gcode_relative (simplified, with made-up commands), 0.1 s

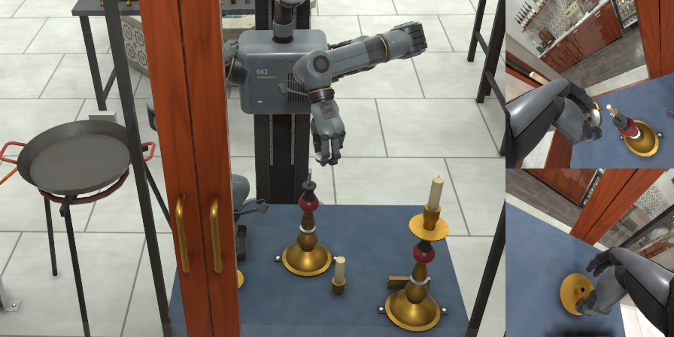R 716 -165 58, 0 0 -100, 94 -35 0, 60, tips 17 8 124, 27 85 125, 6 85 125, -13 40 67. L 623 87 364, 1 0 -100, -94 -35 0, 36, tips 16 -17 124, 25 -69 125, 6 -70 125, -14 -43 57. Base. Camera 1890 -47 1314, -79 -3 -61, -1 100 -3

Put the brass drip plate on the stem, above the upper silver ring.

T1 G91 G1 X0.1 Y0.1 Z-9.5 A0.0 B0.0 C0.0 S56.4
T1 M100 (thumb) 0.1 2.9 0.0
T1 M100 (index) 0.4 -1.5 0.1
T1 M100 (middle) 0.0 -3.5 0.5
T2 G91 G1 X3.2 Y-6.3 Z0.0 A0.0 B0.0 C0.0 S21.3
